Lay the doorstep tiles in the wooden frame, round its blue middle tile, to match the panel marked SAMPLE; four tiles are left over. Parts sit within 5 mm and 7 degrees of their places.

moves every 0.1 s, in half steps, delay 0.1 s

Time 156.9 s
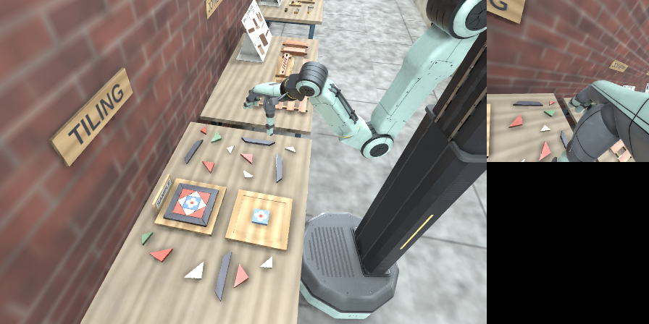C547 R514647438481598504447486584115t519487648i527625649m505626650r484626645e607655420

hold
B496500504
B485500513
B471499525
B460499535
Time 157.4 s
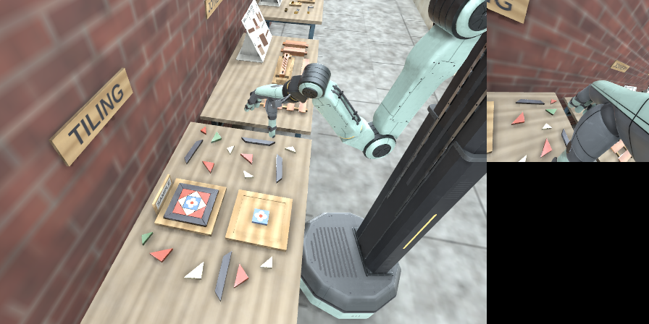C547 R517648435482598503445487582115t519487648i527625649m505626650r484626645e610655419

R512494497 B454498539
B454498540
B460499534
B470499524
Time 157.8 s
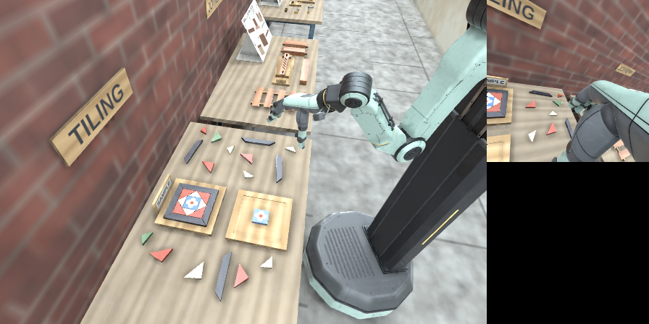C547 R538647420480598501435486575115t519487648i527625649m505626650r484626645e629655416

B484500514
R494502501 B497500507
B506500513
B512500527
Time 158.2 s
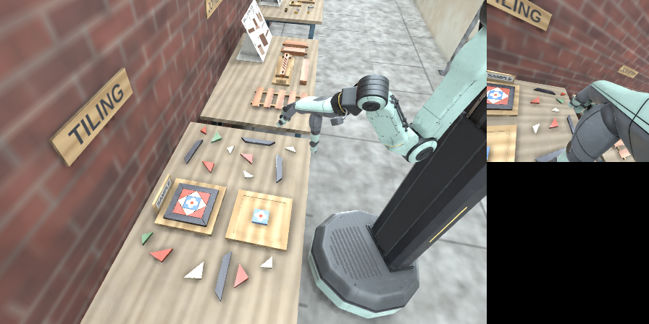C547 R543647415480598500432486572115t519487648i527625649m505626650r484626645e637655415

R496502496 B516500539
B519501549
B521501555
B522501556
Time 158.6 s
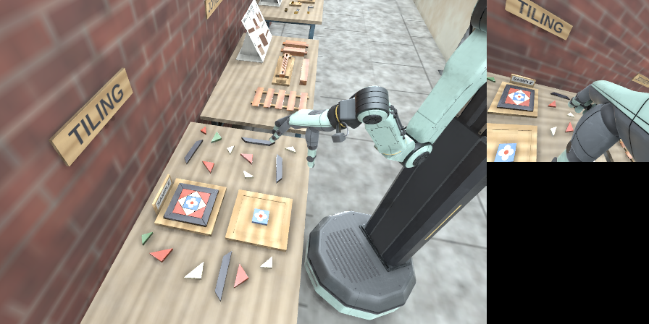C547 R537647394481598497422486561115t519487648i527625649m505626650r484626645e631655408

B522501556
R500500500 B521501552
B518501543
B513500533
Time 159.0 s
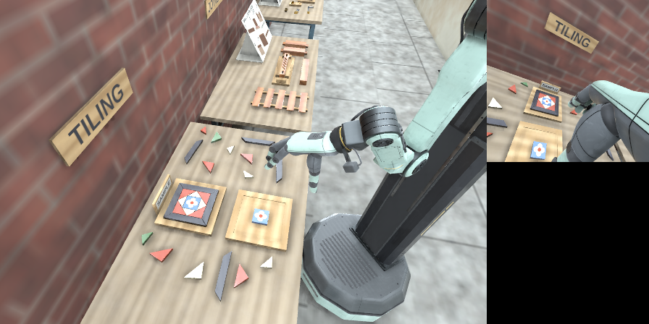C547 R535648373482598495414486550115t519487648i527625649m505626650r484626645e626655401

R502498502 B508500520
R502498504 B503500508
R501498506
hold
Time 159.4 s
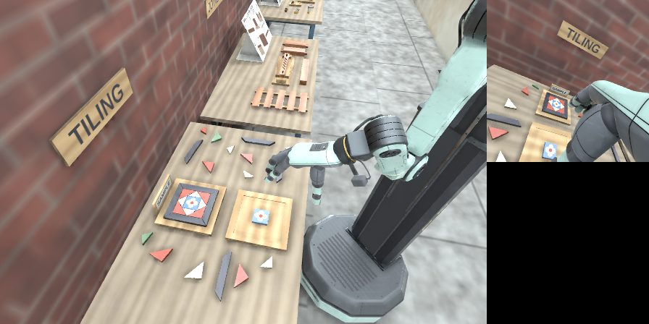C547 R535647365482598494412486545115t519487648i527625649m505626650r484626645e624655397

R500500500
hold
hold
hold
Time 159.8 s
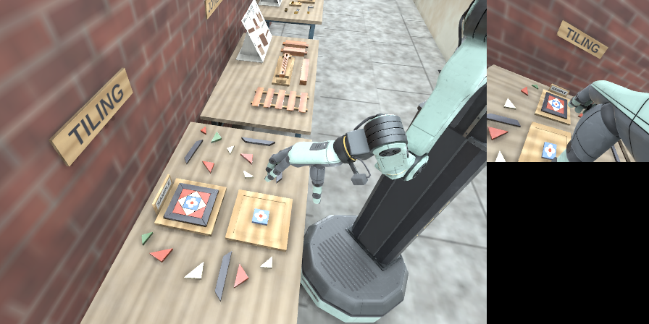C547 R535647365482598494412486545115t519487648i527625649m505626650r484626645e624655397

hold
hold
Ri498500500m500490500r500497500
Ri496500500m500464493r500471500
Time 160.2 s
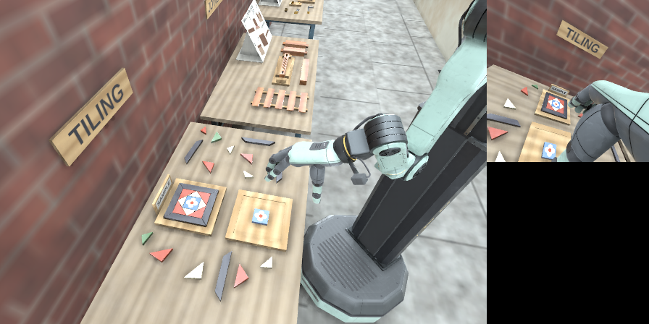C547 R535647365482598494412486545115t519487648i527625649m505624650r484625645e624655397

Ri494500499m501438469r501436480
Ri494500499m502441451r502431450
Rm503466450r503455442
Rr502485459
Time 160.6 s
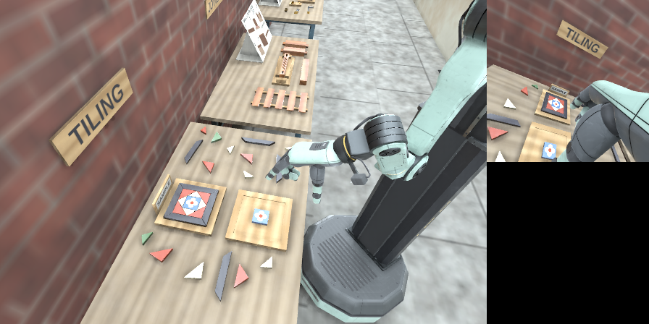C547 R535647365482598494412486545084t519487647i520625648m507555603r486550600e624655397

hold
Rm500499496r500499493
Rr500501495
hold
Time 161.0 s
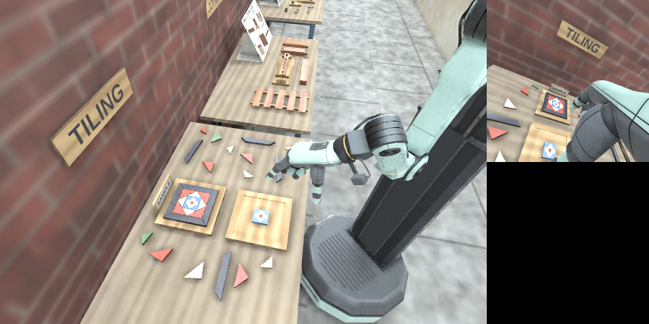C547 R535647365482598494412486545083t520487647i519625648m507552590r487548582e624655397

hold
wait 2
R500506498497500506500t500502501i500491502
R498512496493500511500t500506501i500488502
R501514494488502519500t500509501i500486501
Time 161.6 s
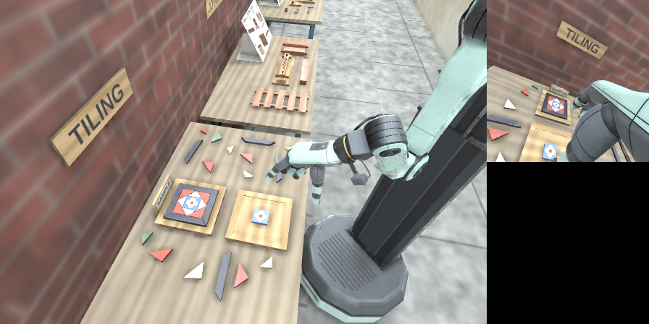C547 R535648365479597492412485545079t520488648i519620649m507552589r487549580e627655399

R499514490484502525500t500511501i500488500
R497516488479502530500t500509501i500489500
R495516486473502534500t500506499i500490495
R496520482471502534500t500505498i501490489
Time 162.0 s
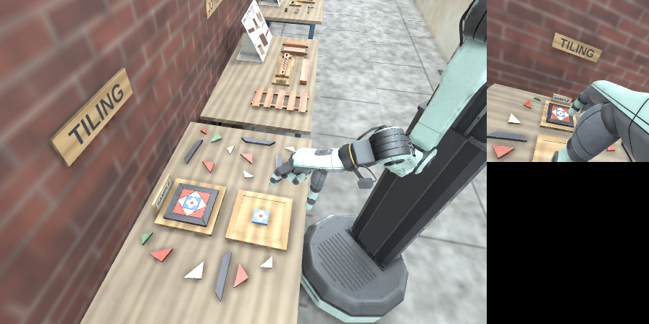C547 R534651362463591482416476549060t520500650i520605650m507552589r487549580e637656406

R494526479469502529500t500507499i502490484
R490540473468504523500t500508499i502491485
R487554469471506516500t500509495i502491491
R484564471478506502500t501511488i501496497
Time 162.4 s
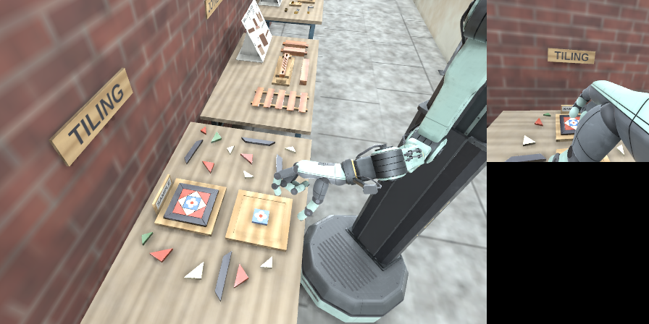C547 R531658356443574463424471558043t520509648i522589632m507552589r487549580e648655417

R484566473487506491500t502512482i501496500
R486566477495506484500t502511485i500497500
R488566479502506480500t501510491
R488566479504506476500t499500501i500498499
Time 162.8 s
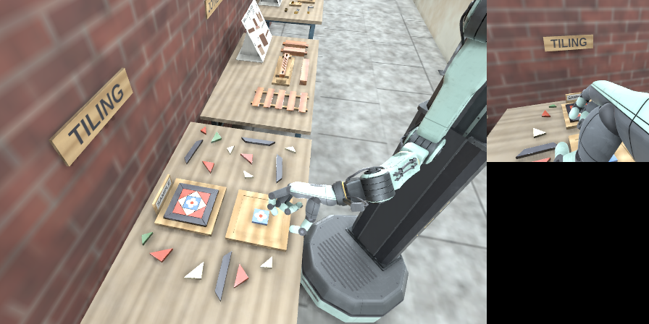C547 R528673350447574460426482564025t522524630i523584630m507552589r487549580e643656413

R488566481506506474500t499504502i501493498m500500497r500500497
R489568483508504475500t500497499i500500501m501500500r500499500
R491568483510504477500t501501497i500501501m500500501
R491568485510504477500t501503498r500500502
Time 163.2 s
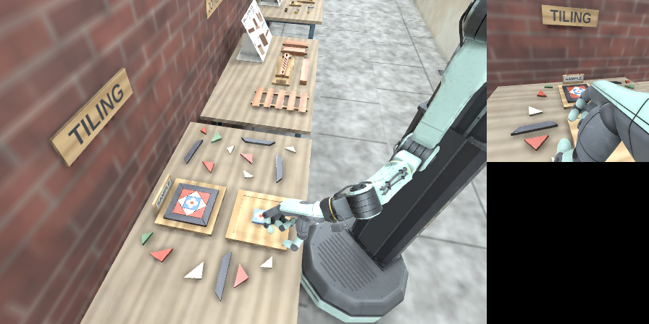C547 R526688346460585465426492567022t521526630i523581630m508552588r487548579e635656405

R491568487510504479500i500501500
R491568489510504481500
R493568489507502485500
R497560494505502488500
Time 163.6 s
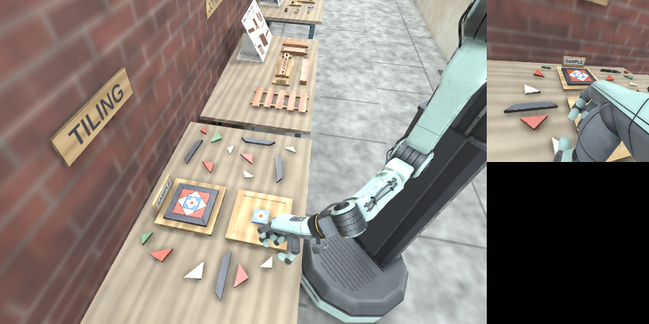C547 R524704343472592473427498569019t522529629i523583631m508552590r487549580e628655398

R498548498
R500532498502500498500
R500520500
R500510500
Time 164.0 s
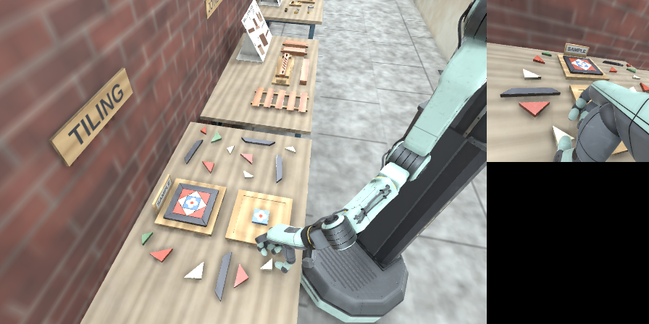C547 R524714343476594475428500569019t522530629i523583631m508552590r487549580e626655396

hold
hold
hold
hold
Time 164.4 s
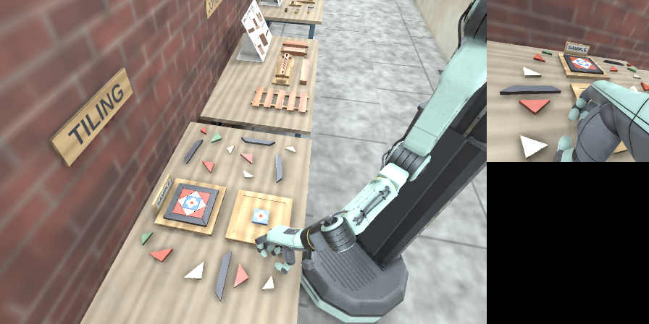C547 R524715343476594475428500569019t522530629i523583631m508552590r487549580e626655396

R501486494500498500500
R499474486500496500500
R497478464500486498500
R497490442500476498500
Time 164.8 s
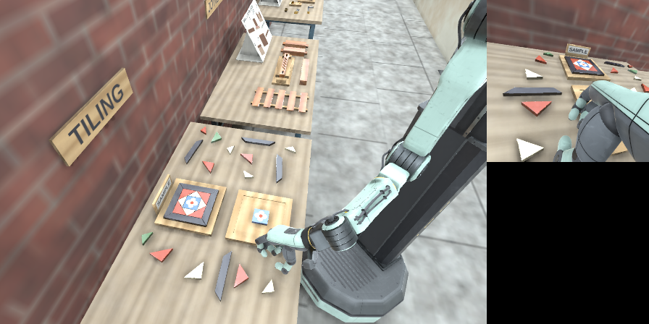C547 R524712341476594475426500568019t522530629i523583631m508552590r487549580e626655396

R495506437500476500500
R496518448500480500500
R499522470500488500500
R501522490
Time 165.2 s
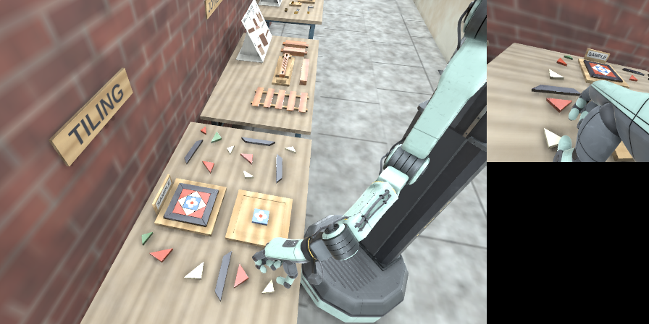C547 R523713328482594472416500554019t522530629i523583631m508552590r487549580e622654391

R502514500498498500500
hold
hold
hold
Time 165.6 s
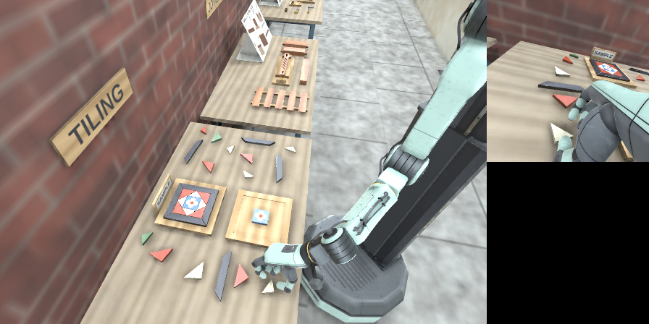C547 R523716327483594471415500552019t522530629i523583631m508552590r487549580e622654392

R497506488
R498510478500498502500
R499512484
R499512494500500500500
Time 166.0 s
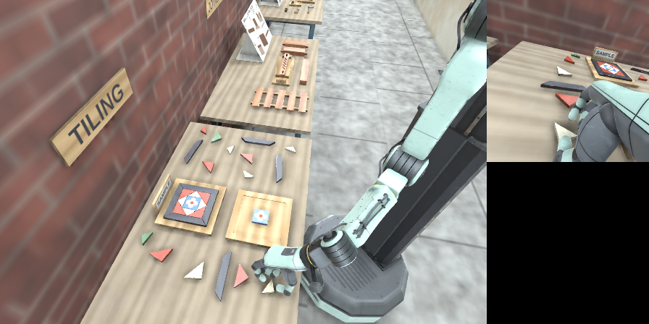C547 R523717324482594471414500552019t522530629i523583631m508552590r487549580e621653390

R500514500
R500516502
R500514502
R500508498
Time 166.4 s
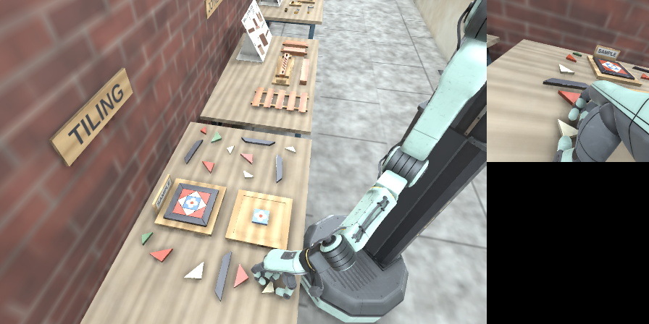C547 R523721324482594471415500552019t522530629i523583631m508552590r487549580e620653389

hold
hold
Ri500498500
Rt500504500i500495500
hold
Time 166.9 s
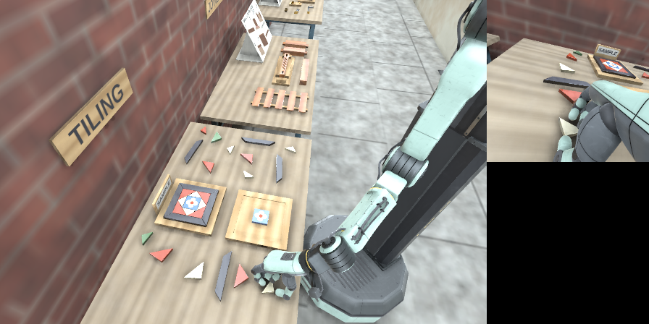C547 R523721324482594471415500552018t522530629i523582631m508552590r487549580e620653389

Rt500504500i501495500
Ri501495500
Rt500502500i501495500
Rt500502500i500495500
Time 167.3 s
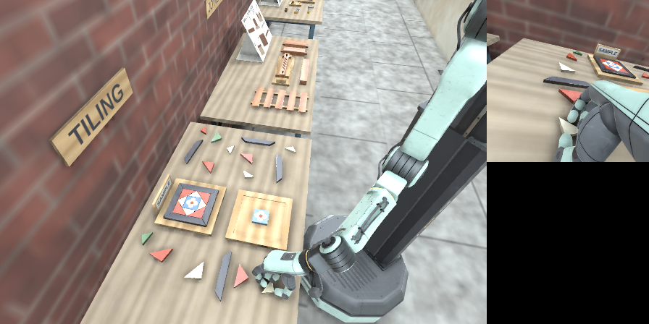C547 R523721324482594471415500552011t522534629i524576631m508552590r487549580e620653389

Rt500503500i500495500
Rt500500499i500498499r500500499
Rt501503497i501496497m500500497r500500497
Rt500506497i501494496m500500496r500500496
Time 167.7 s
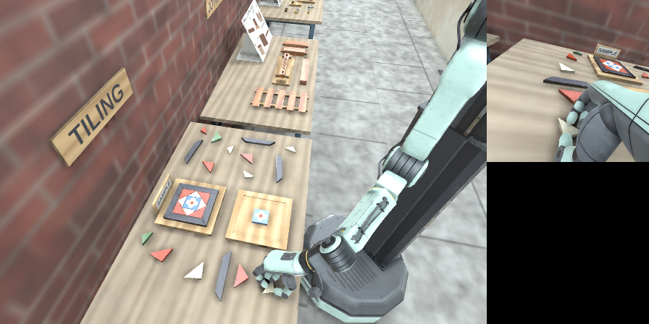C547 R523721324482594471415500552010t522534629i524574631m508552589r487549580e620653389

Rt500506497
Rm500500496r500500497
Rm500500496r500500497
Rr500500497
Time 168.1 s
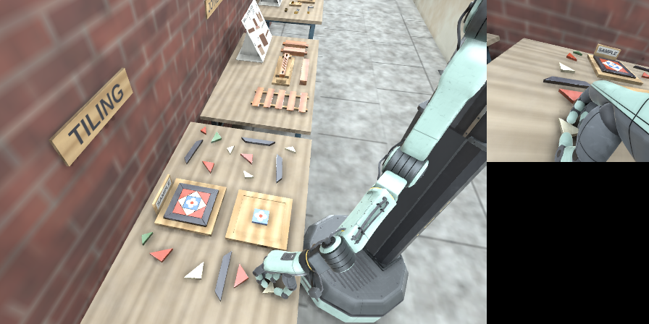C547 R523721324482594471415500552009t522535629i524574631m508552584r487549575e620653389

Rm501500496r500500497
Rr500501497
R500498502m500500496r500501497
R500482502
